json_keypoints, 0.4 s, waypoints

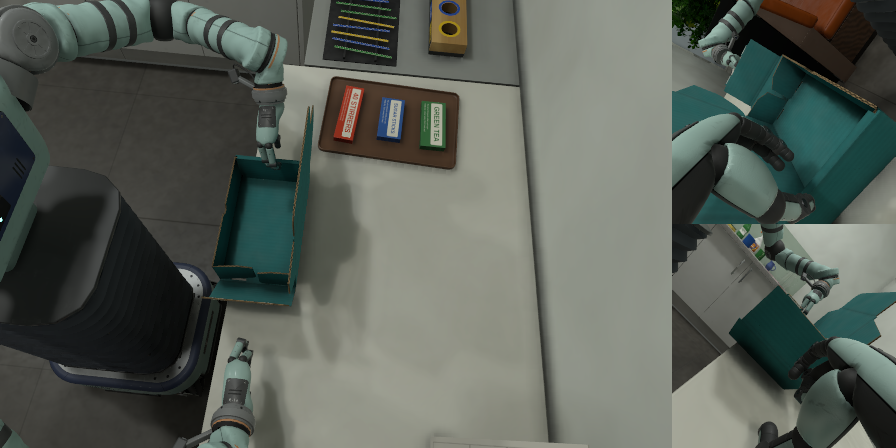R 476 -185 68, 0 41 -91, -1 91 41, 31, tips 13 9 91, 13 69 91, 5 37 62. L 473 231 106, 19 -3 -98, -1 100 -3, 35, tips 13 -16 104, 18 -64 106, 3 -63 105. Base. Camera 623 -301 941, -1 42 -91, 99 10 3
{"right": {"points": [476.5, -233.5, 177.9, 476.7, -208.2, 57.8, 476.1, -161.4, 78.6], "thumb": [12.9, 9.1, 90.9], "index": [13.3, 69.1, 90.8], "middle": [5.3, 36.6, 62.3]}, "left": {"points": [450.2, 234.4, 223.5, 472.4, 258.6, 104.8, 472.8, 203.4, 106.5], "thumb": [12.8, -15.6, 104.4], "index": [17.6, -63.6, 105.8], "middle": [3.5, -63.1, 105.3]}, "base": [0.0, 0.0, 0.000]}

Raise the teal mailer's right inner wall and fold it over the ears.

{"right": {"points": [476.7, -233.8, 177.6, 476.9, -208.4, 57.6, 476.3, -161.6, 78.5], "thumb": [12.9, 9.1, 91.9], "index": [12.3, 70.1, 92.8], "middle": [5.3, 36.6, 63.3]}, "left": {"points": [450.1, 237.3, 215.5, 473.0, 261.9, 97.1, 473.4, 207.0, 98.5], "thumb": [13.1, -15.9, 104.9], "index": [17.6, -62.8, 105.2], "middle": [3.5, -63.0, 105.7]}}
